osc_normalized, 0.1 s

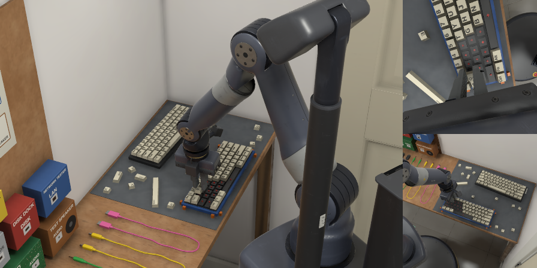R 436 100 54, 8 -11 -99, -83 -55 0, 14. Base. Camera -745 835 1252, 68 -43 -59, -54 -84 -2

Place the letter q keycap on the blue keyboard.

[0.001, -0.002, -0.015, 0.000, 0.000, 0.000, 0.80, 0.000, 0.000, 0.000]
